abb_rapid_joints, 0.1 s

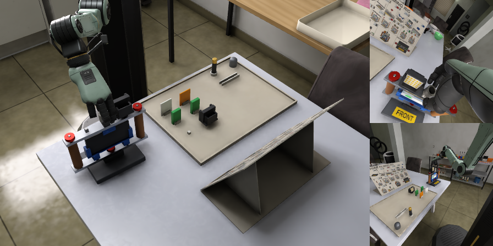R joints 3 12 105 19 -86 -27, 620 56 976, -2 1 -100, 88 48 -1, 42, tips 19 25 148, 30 86 150, 8 86 150, -13 50 73. Torso joints 760. Base. Camera 1455 265 1778, -70 3 -71, 4 100 1
MoveAbsJ [2.9,12.5,104.5,19.1,-85.6,-27.3], vmax, fine, tool0;
g_MoveTo 41.7;
Set_thumb [19.1,25.2,148.3];
Set_index [30.3,86.1,150.1];
Set_middle [7.8,85.9,149.7];
Set_ring [-13.4,50.0,72.9];
Set_torso [759.9];
Set_base [0.0,0.0,0.0];

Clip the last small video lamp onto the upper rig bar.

g_MoveTo 42.0;
Set_thumb [19.2,25.9,148.4];
Set_index [30.2,86.0,150.1];
Set_middle [8.1,86.4,149.7];
Set_ring [-13.4,49.2,78.2];
Set_base [0.2,0.0,0.0];
